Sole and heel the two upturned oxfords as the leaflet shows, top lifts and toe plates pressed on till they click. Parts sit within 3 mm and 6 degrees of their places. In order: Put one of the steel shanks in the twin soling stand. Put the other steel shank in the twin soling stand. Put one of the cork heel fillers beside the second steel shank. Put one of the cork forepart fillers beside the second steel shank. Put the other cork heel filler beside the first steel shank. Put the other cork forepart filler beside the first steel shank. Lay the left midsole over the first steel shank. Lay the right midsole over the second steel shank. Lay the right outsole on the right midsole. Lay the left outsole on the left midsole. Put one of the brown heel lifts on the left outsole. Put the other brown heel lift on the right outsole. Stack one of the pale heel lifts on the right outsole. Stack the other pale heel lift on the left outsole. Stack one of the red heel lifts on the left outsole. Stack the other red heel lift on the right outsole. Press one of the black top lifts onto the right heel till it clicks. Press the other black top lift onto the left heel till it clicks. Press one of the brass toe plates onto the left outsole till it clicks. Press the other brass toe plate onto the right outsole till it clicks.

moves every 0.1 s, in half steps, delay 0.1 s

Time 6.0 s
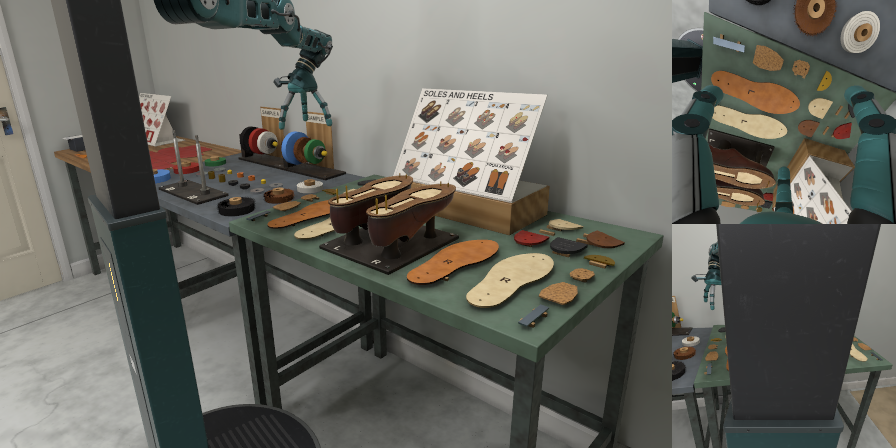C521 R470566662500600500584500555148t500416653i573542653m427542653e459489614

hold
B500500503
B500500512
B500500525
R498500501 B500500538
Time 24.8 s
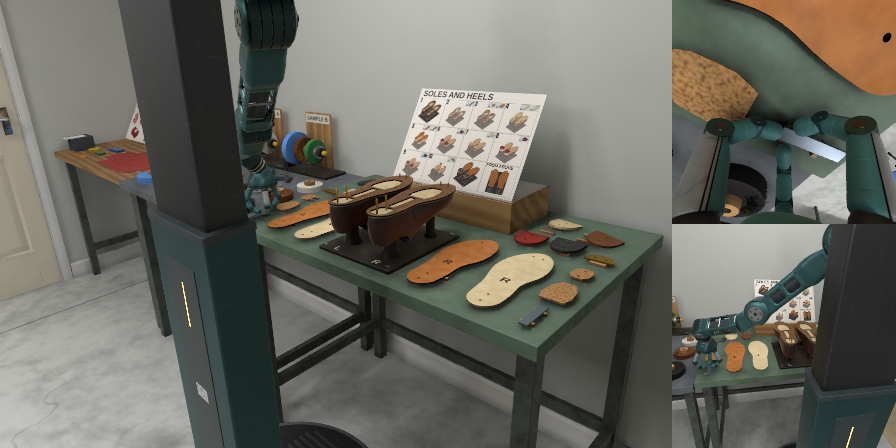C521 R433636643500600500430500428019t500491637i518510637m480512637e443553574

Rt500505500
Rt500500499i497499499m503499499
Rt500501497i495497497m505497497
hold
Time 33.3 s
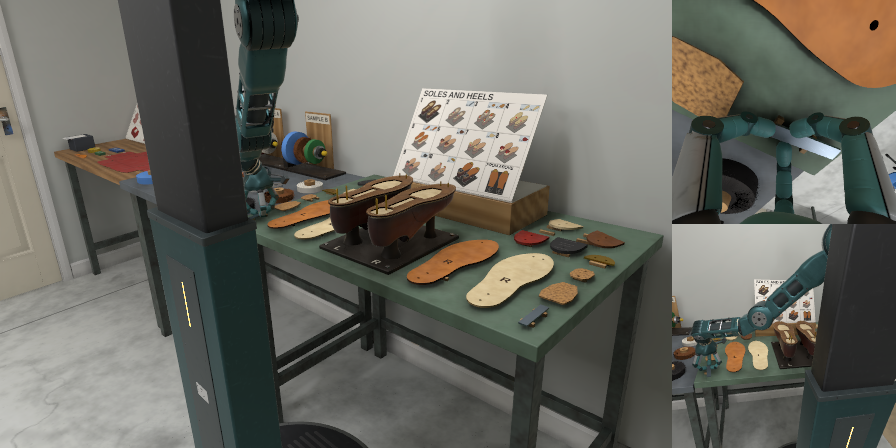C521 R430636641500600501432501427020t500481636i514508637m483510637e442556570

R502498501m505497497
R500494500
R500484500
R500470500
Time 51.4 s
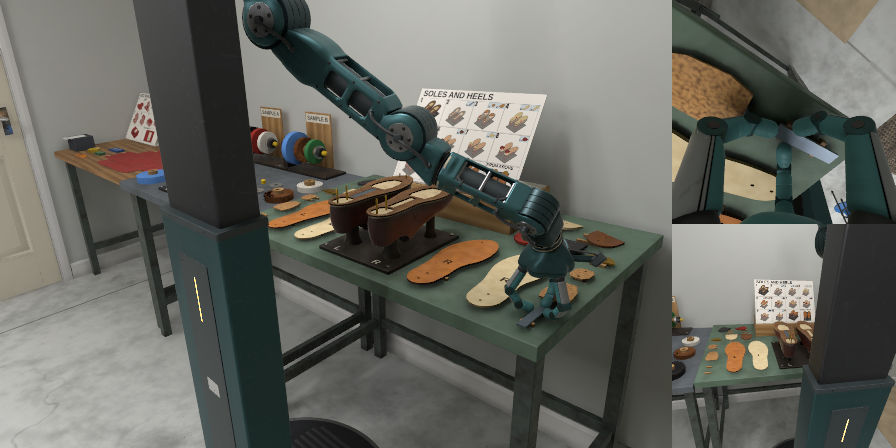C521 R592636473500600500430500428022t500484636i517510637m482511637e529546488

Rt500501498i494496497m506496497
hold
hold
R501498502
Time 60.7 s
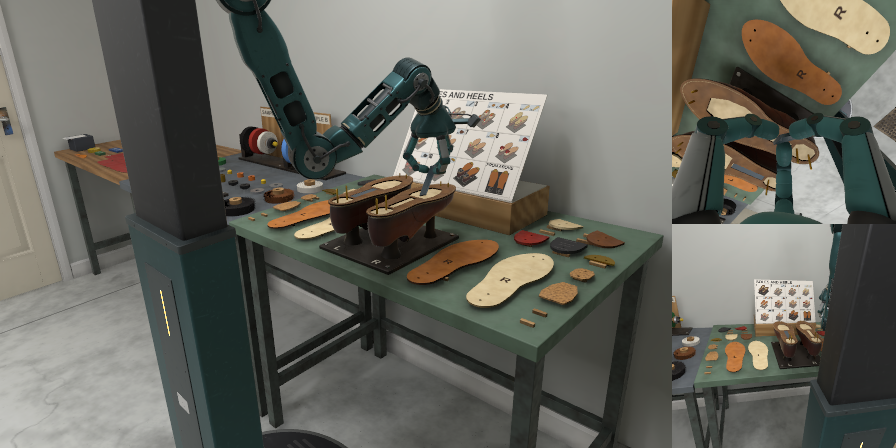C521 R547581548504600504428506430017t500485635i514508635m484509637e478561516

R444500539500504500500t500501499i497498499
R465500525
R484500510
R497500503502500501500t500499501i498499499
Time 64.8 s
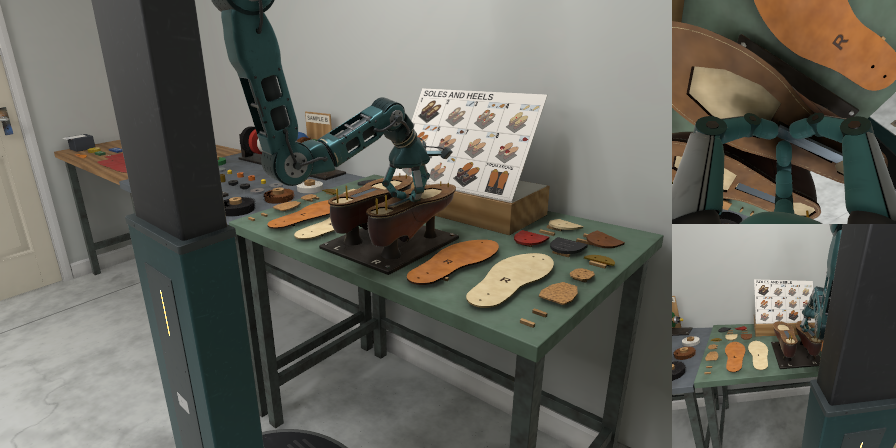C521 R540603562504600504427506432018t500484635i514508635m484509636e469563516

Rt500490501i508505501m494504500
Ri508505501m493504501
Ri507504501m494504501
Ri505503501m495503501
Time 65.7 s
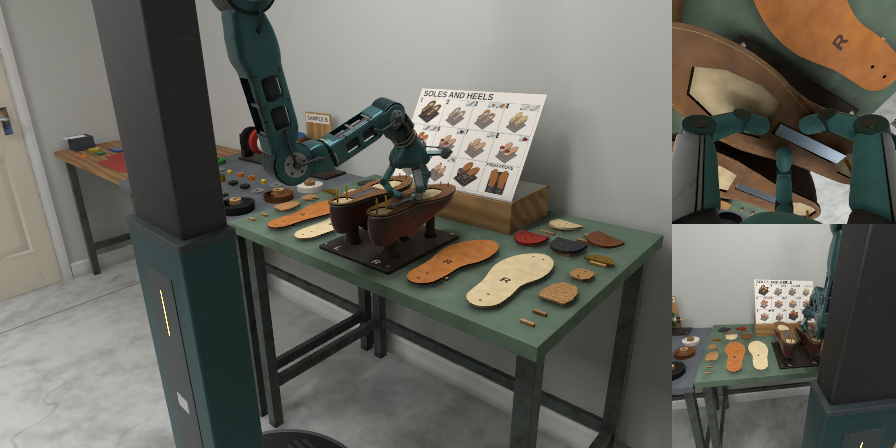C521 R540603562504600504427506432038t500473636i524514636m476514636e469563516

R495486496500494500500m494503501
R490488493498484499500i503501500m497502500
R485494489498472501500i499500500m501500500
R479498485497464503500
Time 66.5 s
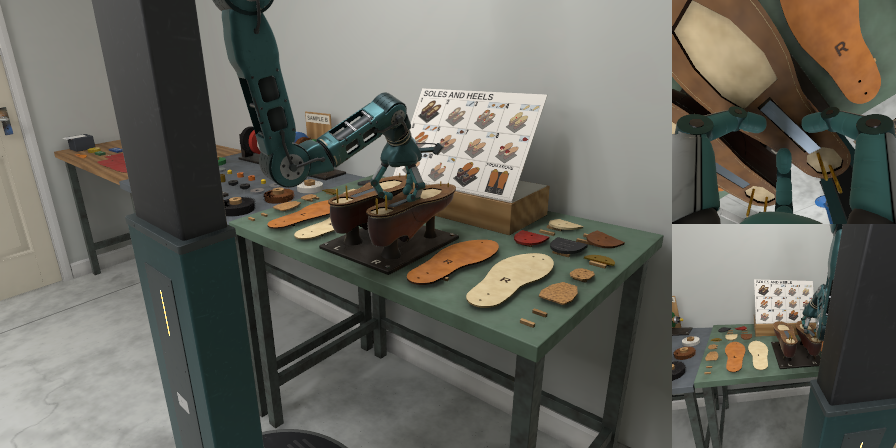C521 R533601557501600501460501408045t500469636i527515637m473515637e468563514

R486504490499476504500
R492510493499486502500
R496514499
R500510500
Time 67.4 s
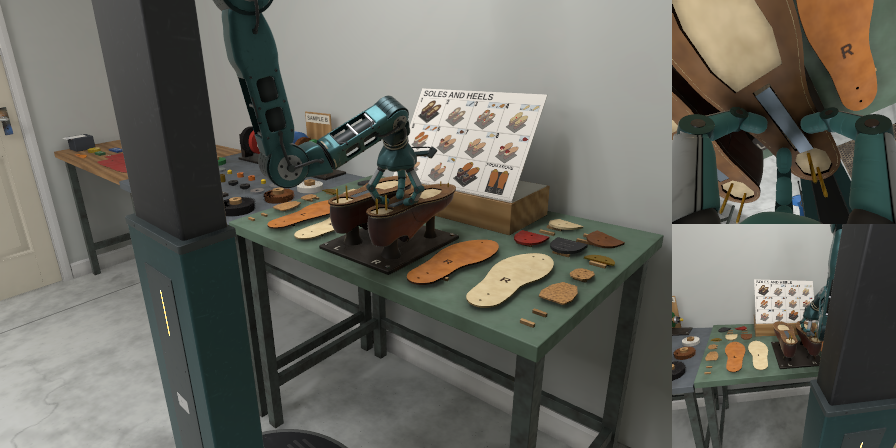C521 R531603555500600500471500404035t500475636i523513637m477513637e467563513

Rt500510500i490494500m511494500
Rt500507500i496497500m505497500
Rt500495500i500500499m505497500
Rt500497498i496498497m503498497
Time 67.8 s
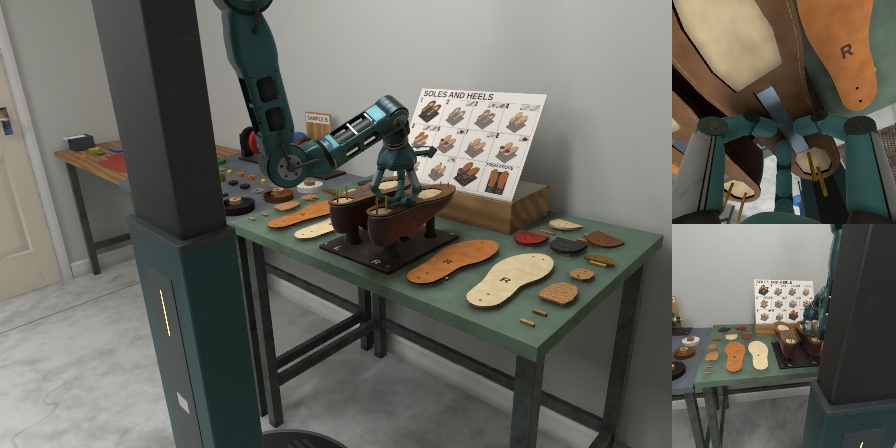C521 R531603555500600500471500404021t500482637i518511638m485509638e467563513

Rt500499497i493496496m505497496
hold
hold
R502502501
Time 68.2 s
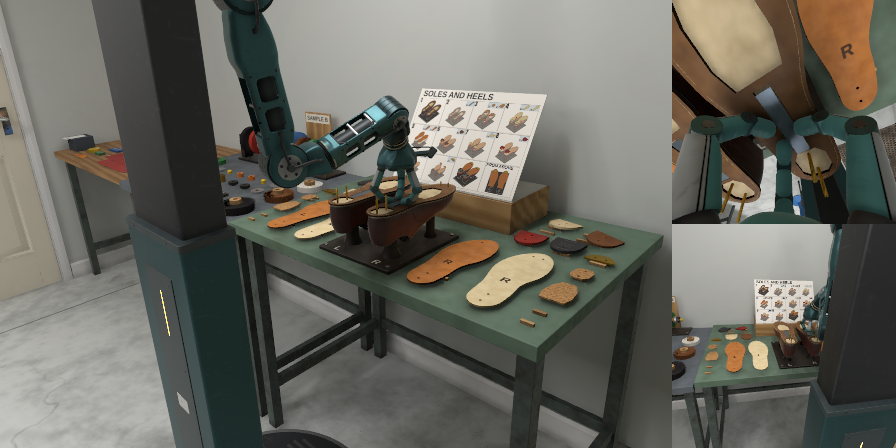C521 R531603555500600500470500404022t500481635i518511637m485509637e467563513

R503502503
hold
R505504504500500500500
hold
hold
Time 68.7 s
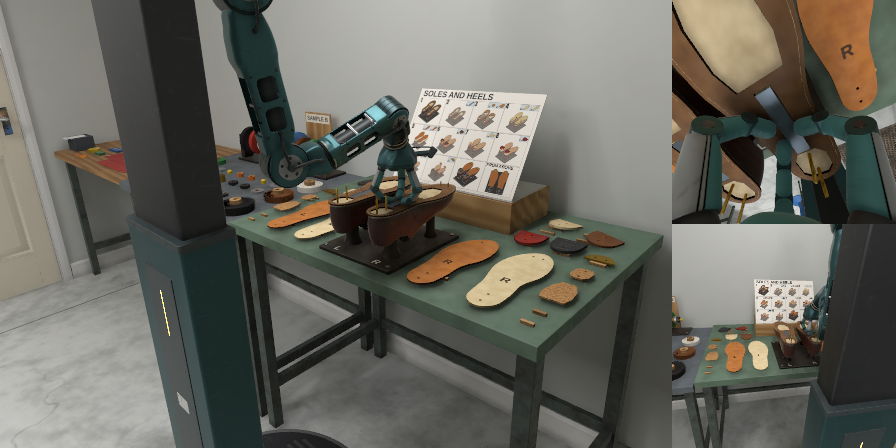C521 R531603556500600500470500405022t500481635i518511637m485509637e468563513

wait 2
Rt500498501i496498498m502499498
Rt500494502i501501499m496502499
Rt500490502i506503500m491505500
R501502502i507504500m490506500
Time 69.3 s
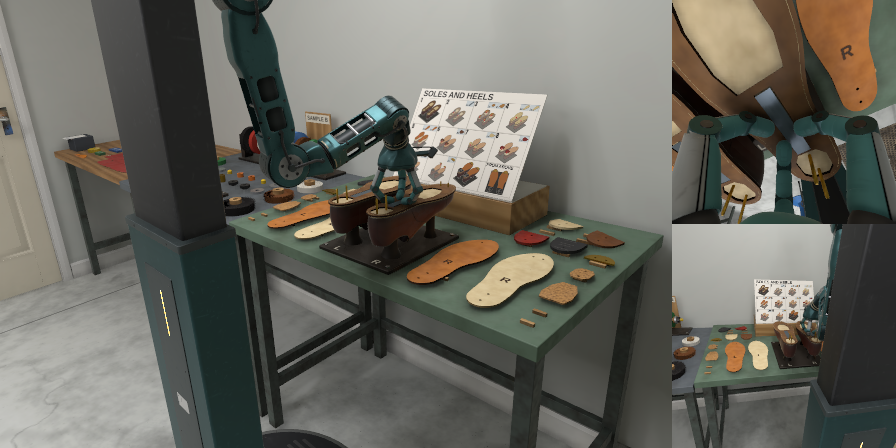C521 R531603556500600500470500405028t500476636i519511636m482510636e468563514

Rt500493502i508505501m490506501
Rt500495501i506504501m492504501
Rt500494502i504502500m496502500
Rt500500501i494497497m506496497
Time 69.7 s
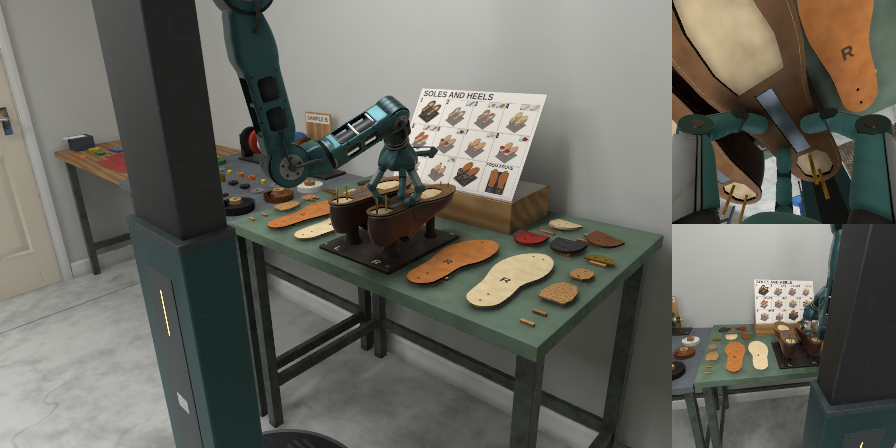C521 R531603556500600500470500404044t500470636i526515636m473515636e468563514

Rt500508497i485492492m515491492
Rt500515493i478487486m522487486
Rt500499500i504503503m496502503
hold
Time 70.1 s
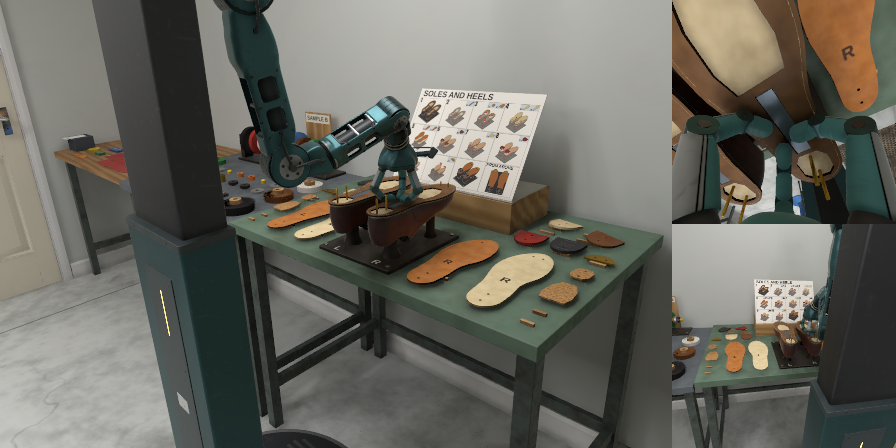C521 R531603556500600500470500404014t500480632i511506628m489506628e468563514

hold
hold
Rt500498501i503502501m497502501
hold
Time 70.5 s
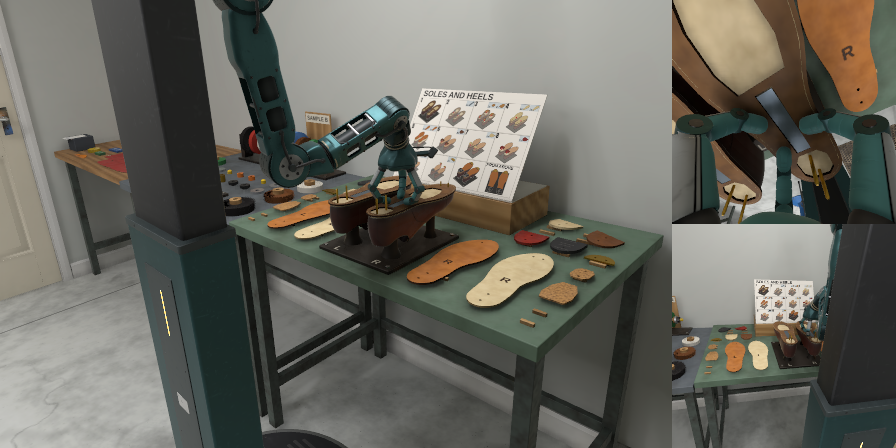C521 R531603556500600500470500404041t500470636i525514636m475514636e468563514

Ri502501501m498501501
hold
Ri502501501m498501501
Rt500500501
R500500500
R500498500
R500494500
R500490500i499500500m501500500
R500490500
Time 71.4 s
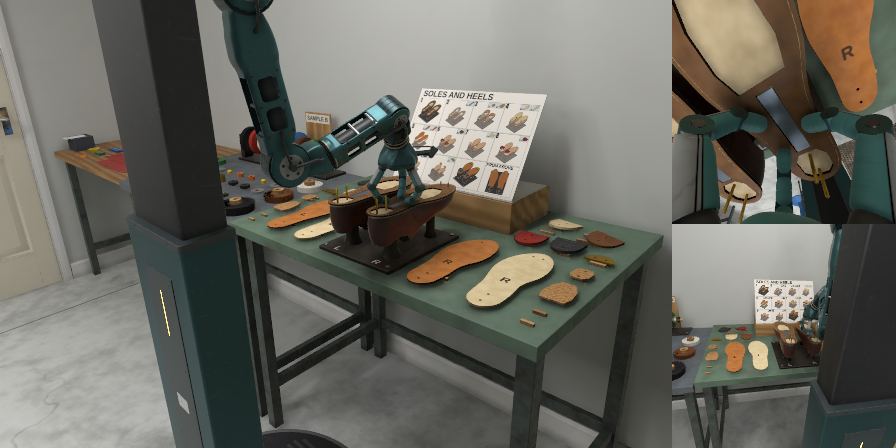C521 R531603556500600500470500404044t500470637i526515637m474515637e468563514

Rt500500499
hold
hold
R500490500
R500482500
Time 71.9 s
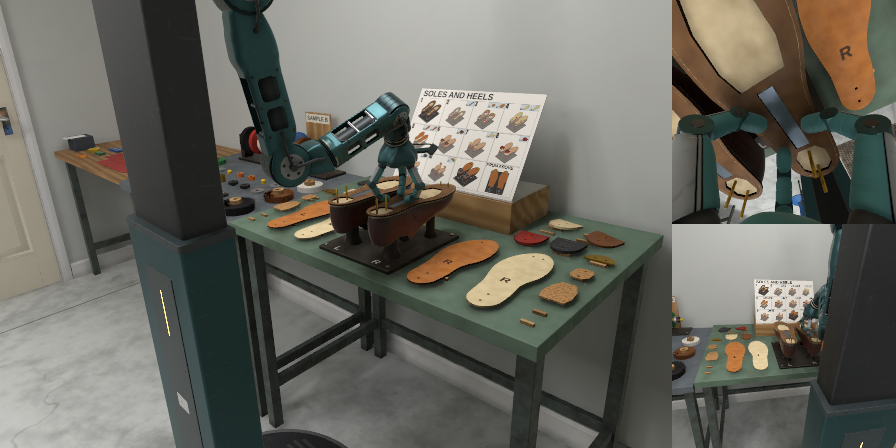C521 R531601556500600500470500404043t500470636i526515637m474515637e468563514

R500478500
R500478500
R500486500
hold
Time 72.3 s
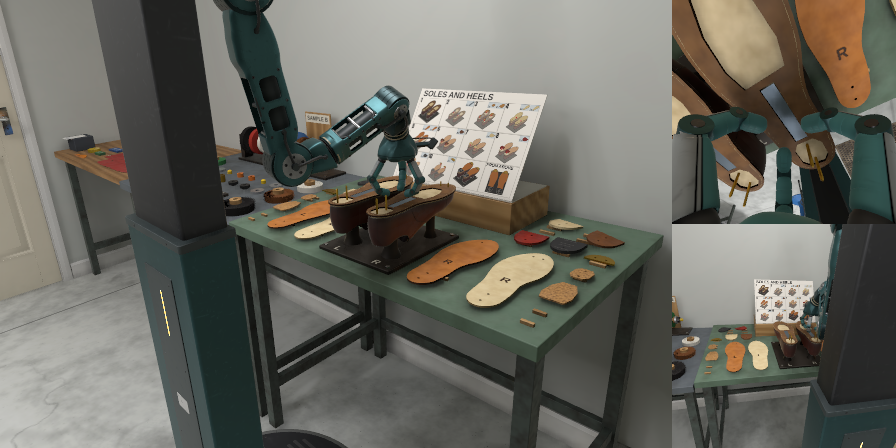C521 R531597556500600500470500404043t500470636i526515637m474515637e470563514

hold
Rt500500501
Rt500494506i505503505m495503505
Rt500480514i520511515m480511515
Rt500462516i532519516m468519516
Rt500454510i537522511m463522511
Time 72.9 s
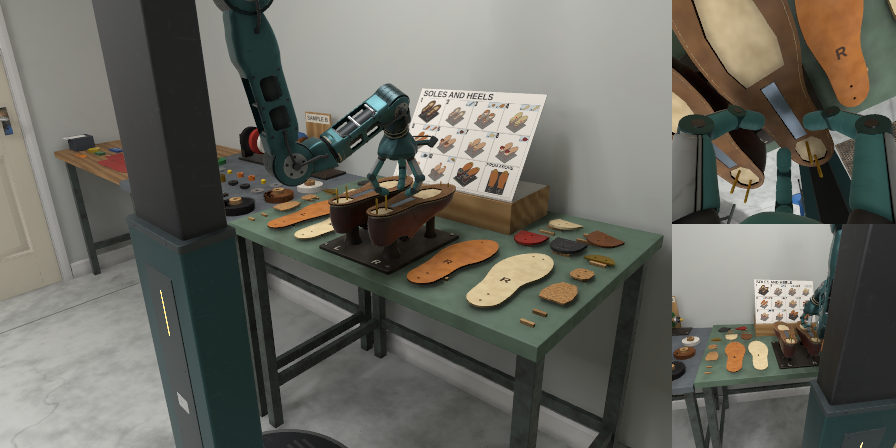C521 R531597556500600500470500404068t500458647i537521647m463521647e470563514

Ri528516502m472516502
Rt500481498i518510498m482510498
hold
Ri504502499
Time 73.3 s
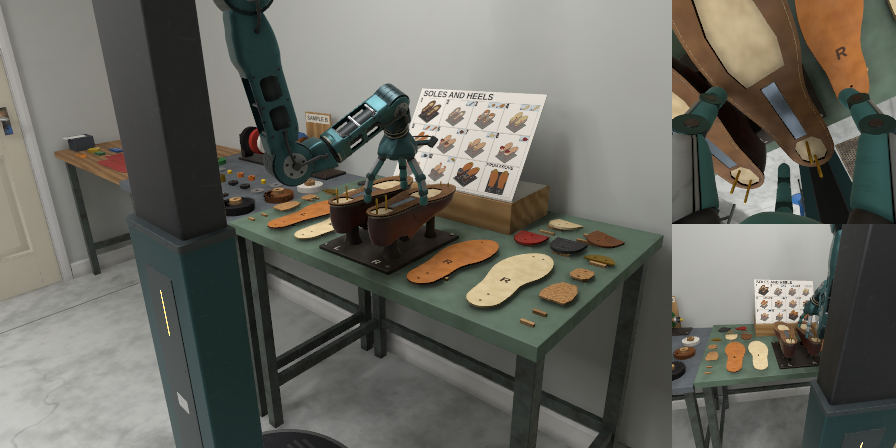C521 R531597556500600500470500404148t500417653i571541653m429541653e470563514

hold
R500494500t500510500i496497500m504497500
R500482500t500515500i490494500m509495500
R508470494i489494500m511494500
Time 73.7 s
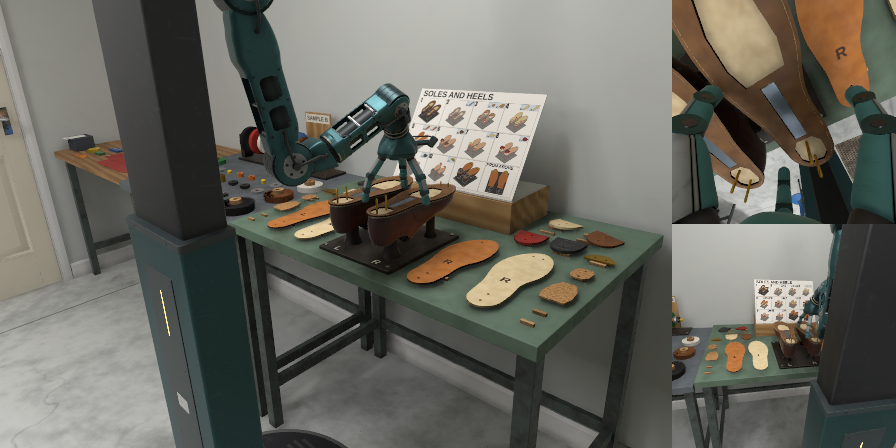C521 R531596556500600500470500404144t500421653i570541653m430541652e470563515

R527456479500502500500t500508500i490494500m510494500
R550454459500504500500t500505500i490494500m510494500
R569470440500506500500t500504500i490494500m510494500
R577490425499508502500t500504500i490494500m510494500
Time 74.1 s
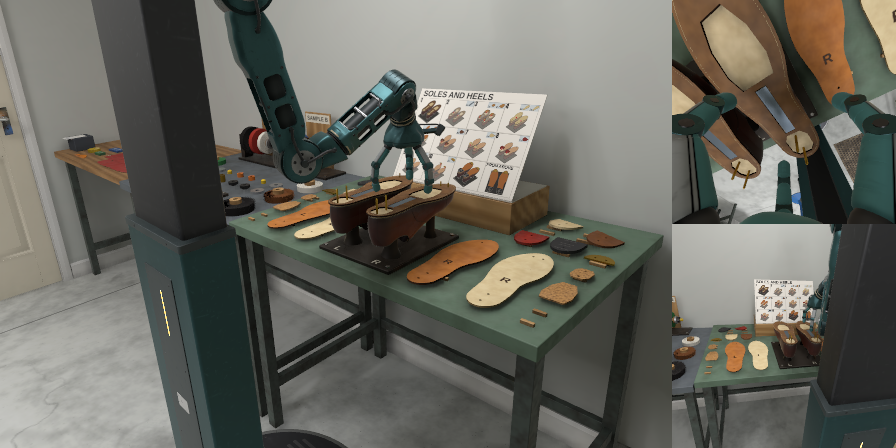C521 R538587550500600500469501405116t500433653i557533653m443533653e479561515

R576500417499508502500t500506500i490494500m510494500
R569504410498506499500t500507500i490494500m510494500
R562510406498506499500t500508500i490494500m510494500
R556514406498508499500t500509500i490494500m510494500
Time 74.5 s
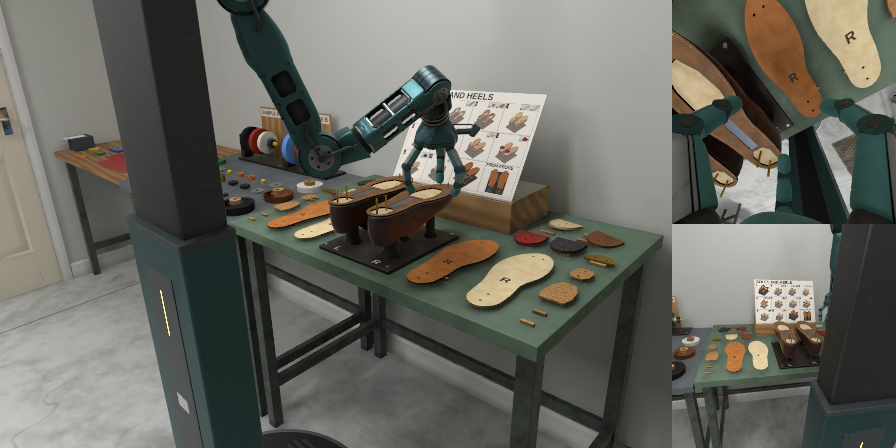C521 R554587532500600500464500407093t500440653i545526653m455526652e489558510

R551520403501508498500t500509500i490494500m510494500
R545524401501506498500t500508500i490494500m510494500
R538526397498506499500t500510500i496497500m504497500
R532528397498506499500t500512500i496498500m504497500
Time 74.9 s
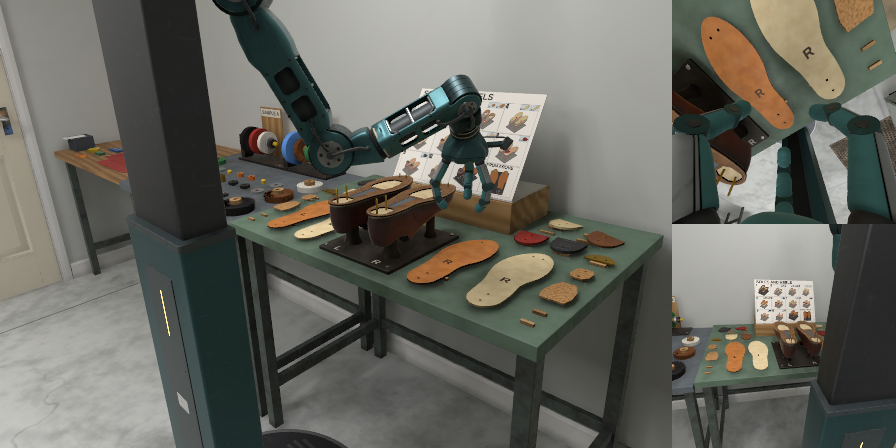C521 R564592511500600501459501409068t500451653i534519653m466520653e496554502

R526530395498506499500t500512500
R522530396498506499500t500506498i490494497m510494497
R516532394498506499500t500501500i499499500m501499500
R511534397500506500500t500504499i496497499m504498499
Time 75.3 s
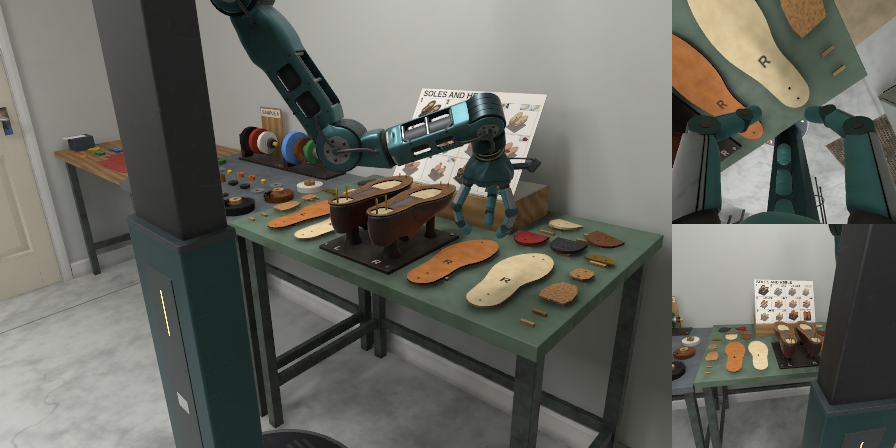C521 R569598489500600500455500411052t500463652i528516651m472516651e501550493

R504532405501506498500t500516496i484491494m516491494
R502526419t500502501i503501501m497501501
R499518443498502499500
R497510468
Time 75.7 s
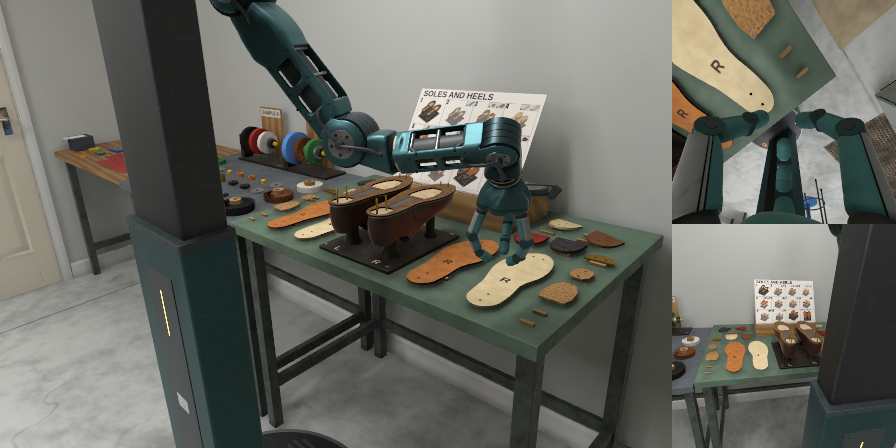C521 R570605469500600501452501412038t500470651i522513650m478513650e504546484

hold
hold
hold
R500500500
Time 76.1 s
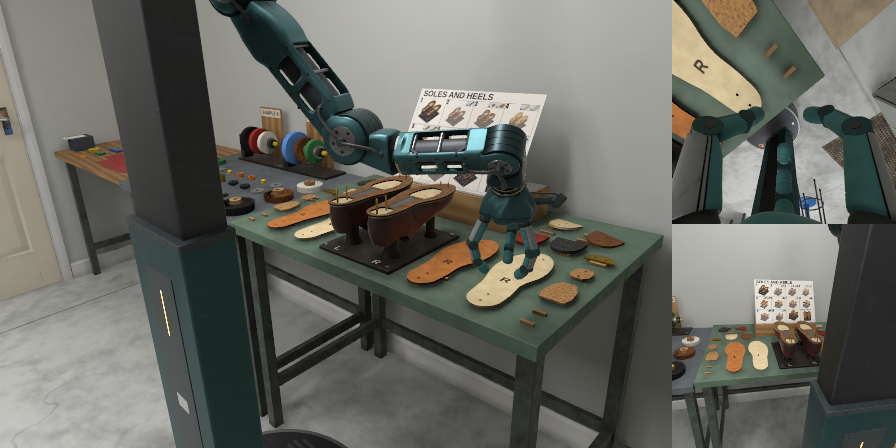C521 R570606467500600500452500412054t500465653i530518653m470518653e504545483

R500504500
R500514500e500514500
R500530500e500532500
R500544500e500544500
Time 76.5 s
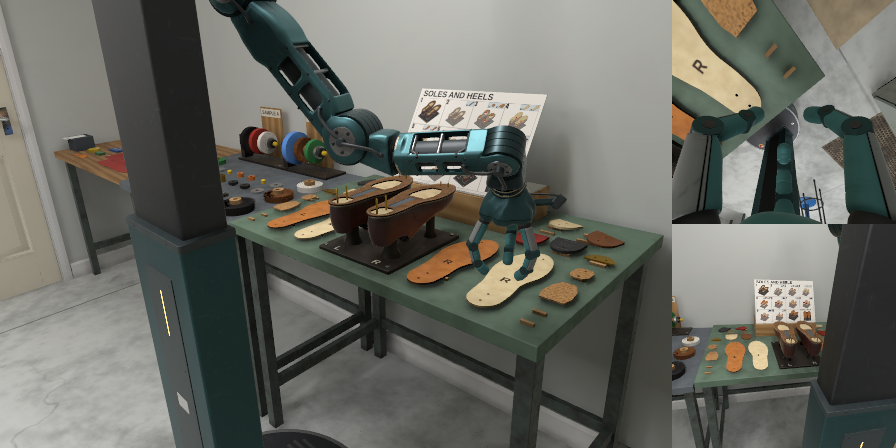C521 R570608467500600500452500412054t500465653i530518653m470518653e504548483

R502552501e500546500
R502550501e500546500
R500542500e498546501
R500528500e498540501
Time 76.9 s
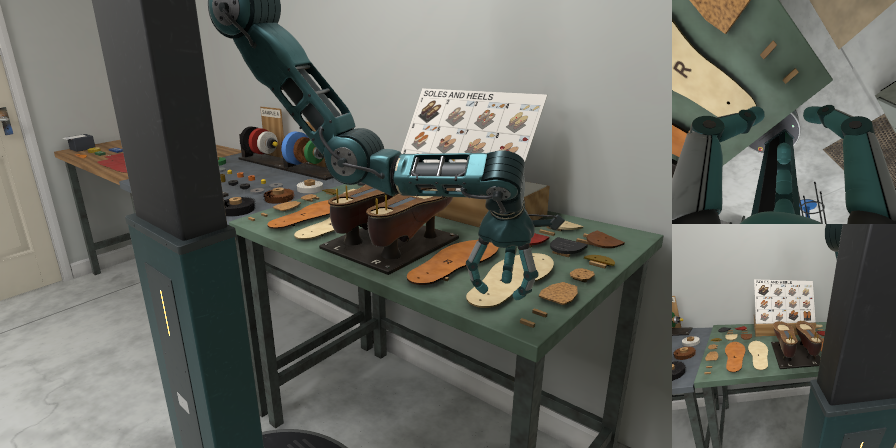C521 R570619467500600500452500412054t500465653i530518653m470518653e504558483

hold
hold
hold
hold
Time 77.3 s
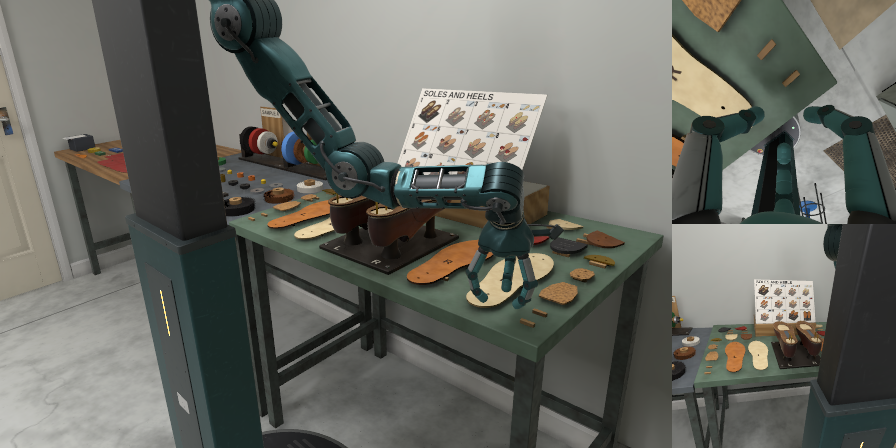C521 R570621467500600500452500412054t500465653i530518653m470518653e504561483

hold
B502500500
B509500500
B520500500
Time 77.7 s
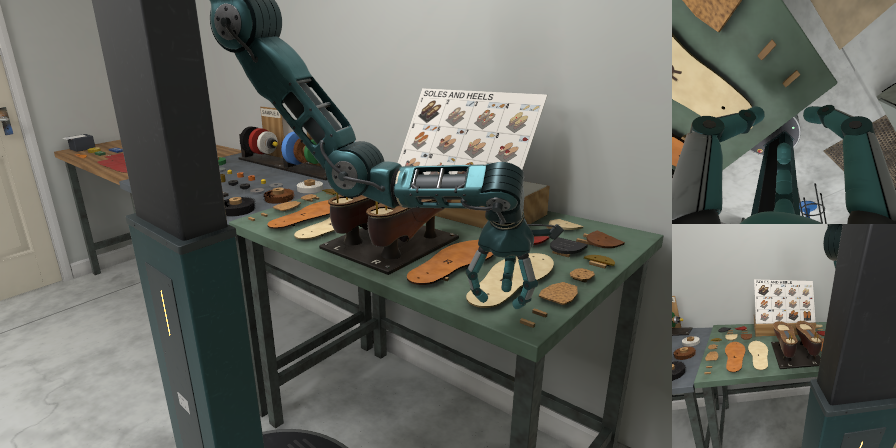C521 R571621467500600500452500412054t500465653i530518653m470518653e505561484

B534500500
B546500500
B555500500
B561500500
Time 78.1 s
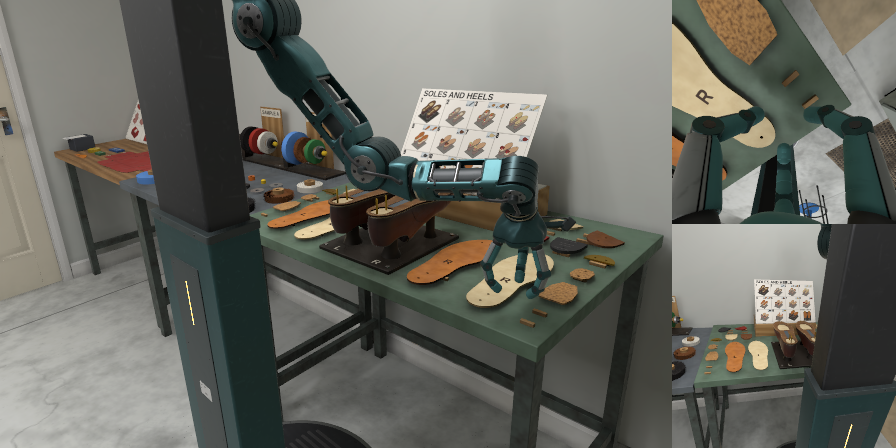C521 R584621480500600500452500412054t500465653i530518653m470518653e518561496

B564500500
B565500500
B563500499
B558500499
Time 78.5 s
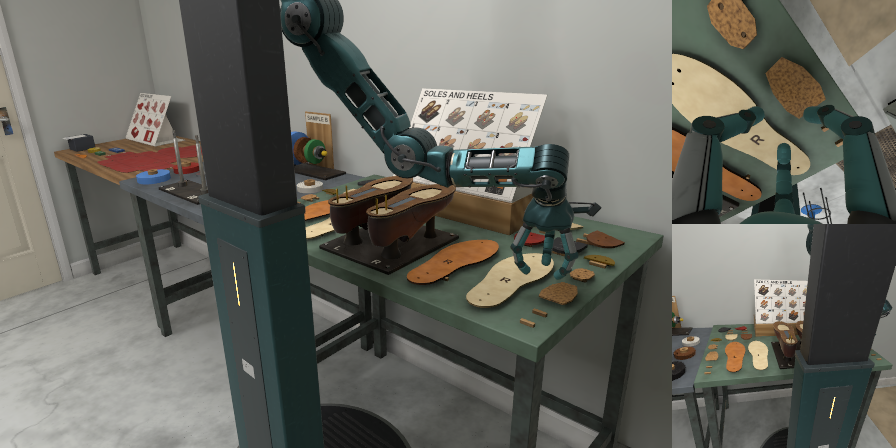C521 R605621498500600500452500412054t500465653i530518653m470518653e538561514

B549500500
B539500500
B527500500
B514500500
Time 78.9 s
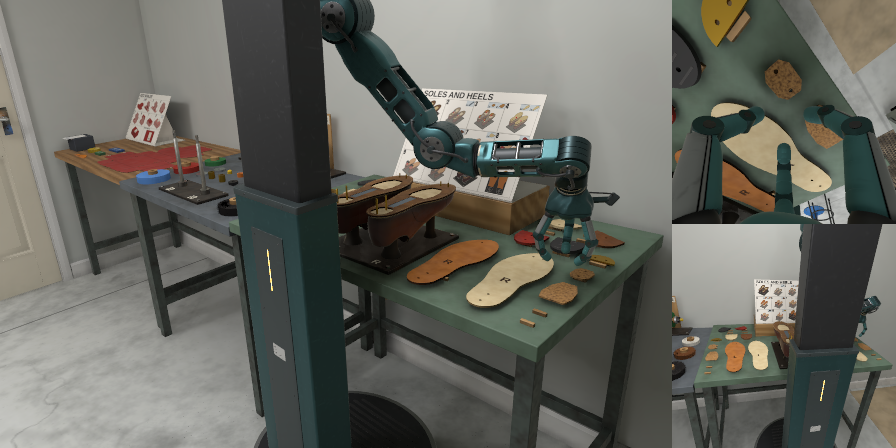C521 R618621510500600499452499412054t500465653i530518653m470518653e551561526

hold
hold
hold
hold
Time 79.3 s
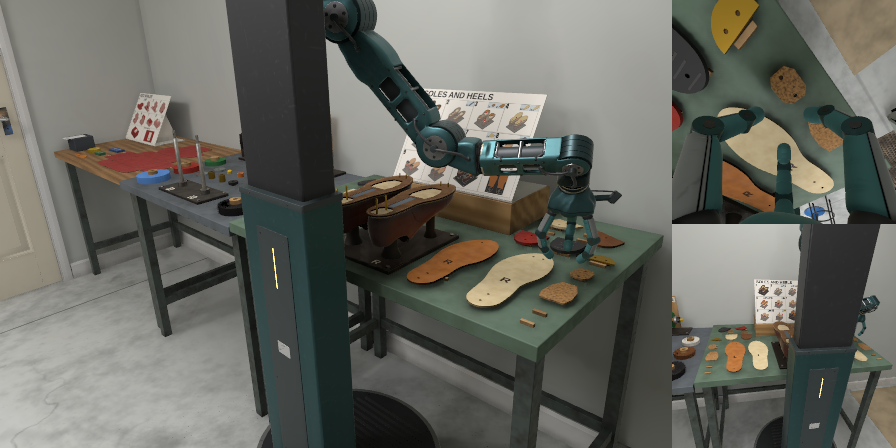C521 R618621510500600500452500412054t500465653i530518653m470518653e552561526

hold
hold
hold
hold
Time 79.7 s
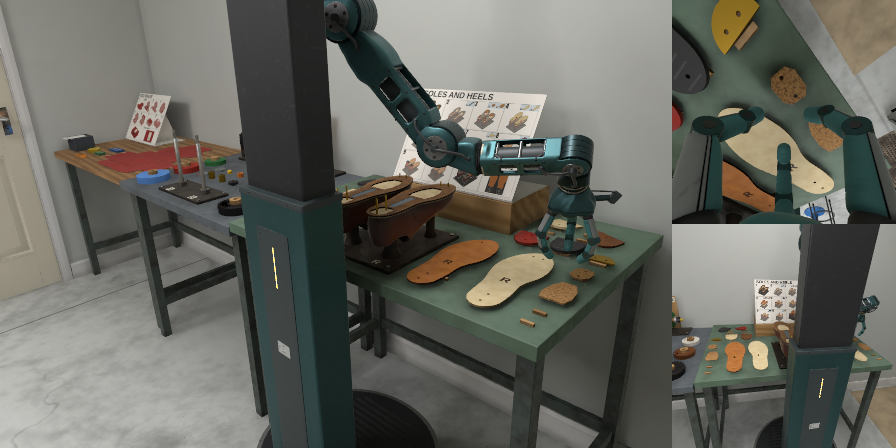C521 R618621510500600500452500412054t500465653i530518653m470518653e552561526

R509500499500502500500
R523504501500504500500
R540518500500506500500
R548534500500508500500
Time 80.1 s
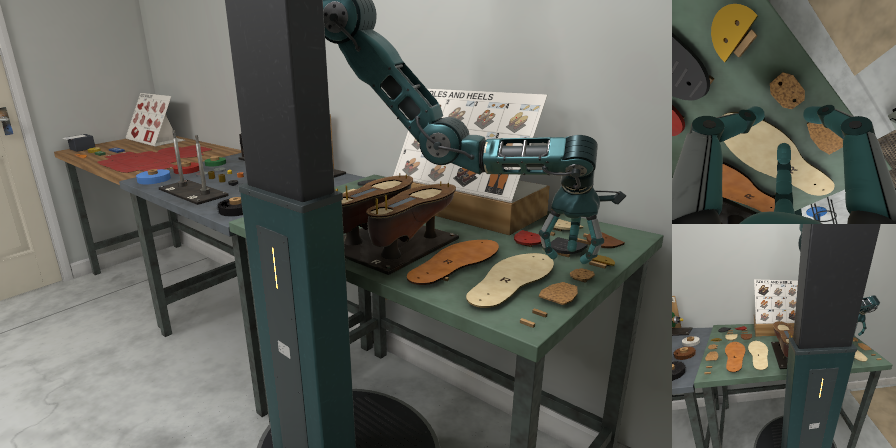C521 R623623510500600500449500414054t500465653i530518653m470518653e556557525

R538538499
R520536498501504498500
R506528500
R500518500
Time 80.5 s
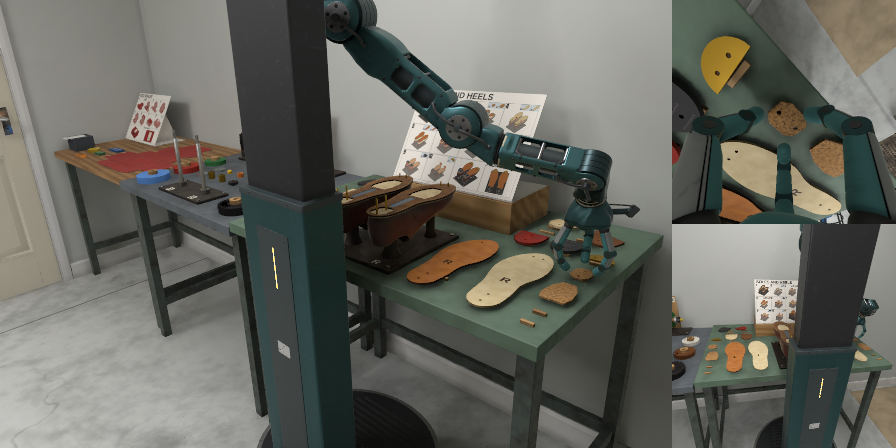C521 R628630510500600500446500416054t500465653i530518653m470518653e563549523

R499508502500500500500
R500504500
hold
hold
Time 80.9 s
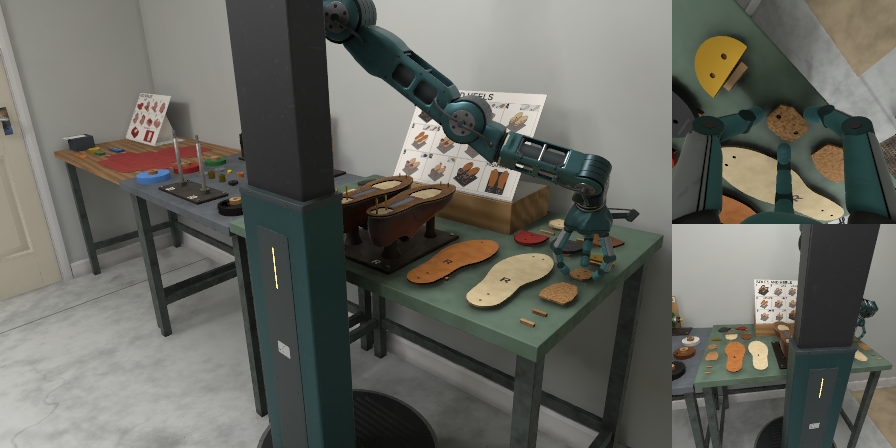C521 R628631510500600500446500416054t500465653i530518653m470518653e564548522

Rt500504500i497498500m503498500
Rt500509500i492496500m508496500
Rt500502499i498499499m502499499
Rt500504498i495497498m505497498
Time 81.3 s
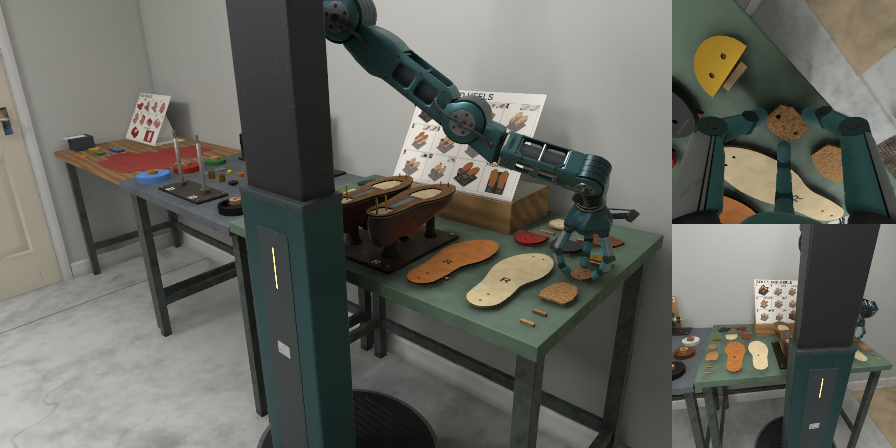C521 R628631510500600500446500416043t500471653i526515653m474515653e564548522

Rt500505500i497498500m503498500
Rt500504501
Rt500503501i497499501m502499501
Ri499499500
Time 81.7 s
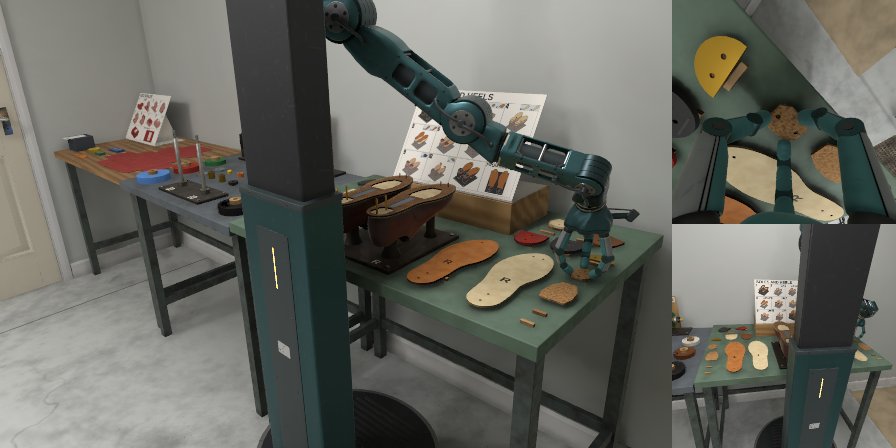C521 R628631510500600500446500416037t500474653i523513653m476514653e564548522

Rt500504498i495497498m505497498
hold
Rt500503499
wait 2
R500498500
R500494500
R500486500
